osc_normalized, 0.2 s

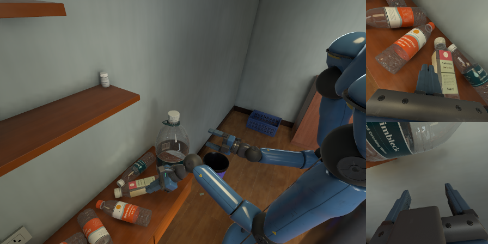R 475 -140 164, 100 1 0, 0 0 100, 78. L 579 228 84, 61 46 -64, 68 -73 12, 1. Camera 245 600 760, 39 -73 -56, -86 -50 6

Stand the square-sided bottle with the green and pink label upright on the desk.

[0.000, 0.000, 0.000, 0.000, 0.000, 0.000, -0.66, 0.007, 0.001, 0.006, -0.014, 0.014, 0.000, 0.10]
